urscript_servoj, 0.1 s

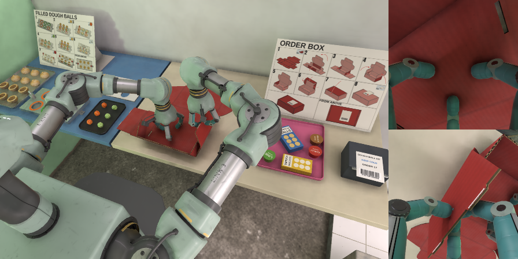R joints 106 24 -102 86 138 -109 8, 537 -127 918, 0 -7 -100, 5 100 -7, 0, tips 0 -11 130, 6 4 132, -5 4 132. L joints 96 14 -107 81 125 -89 -2, 544 38 805, 1 -1 -100, 7 100 -1, 53, tips 0 34 134, 30 -17 135, -31 -18 135. Torso joints 249. Base. Camera -17 -370 1593, 58 30 -76, 37 -92 -8
servoj([1.8524, 0.4147, -1.7756, 1.5035, 2.4105, -1.9010, 0.1456]) # right
rq_move(255) # right
set_thumb([0.000, -0.011, 0.130]) # right
set_index([0.006, 0.004, 0.132]) # right
set_middle([-0.005, 0.004, 0.132]) # right
servoj([1.6758, 0.2388, -1.8606, 1.4077, 2.1753, -1.5613, -0.0392]) # left
rq_move(160) # left
set_thumb([0.000, 0.034, 0.134]) # left
set_index([0.030, -0.017, 0.135]) # left
set_middle([-0.031, -0.018, 0.135]) # left
set_torso([0.249])
set_base([0.000, 0.000, 0.0000])

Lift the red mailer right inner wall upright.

servoj([1.8375, 0.4484, -1.7570, 1.5106, 2.4020, -1.8896, 0.1149]) # right
set_thumb([0.000, -0.011, 0.128]) # right
set_index([0.004, 0.002, 0.124]) # right
set_middle([-0.003, 0.002, 0.125]) # right
servoj([1.6373, 0.2255, -1.8768, 1.3867, 2.1491, -1.5469, -0.0464]) # left
rq_move(129) # left
set_thumb([0.000, 0.038, 0.137]) # left
set_index([0.040, -0.029, 0.141]) # left
set_middle([-0.037, -0.021, 0.140]) # left
set_torso([0.248])
set_base([0.000, 0.000, -0.0003])
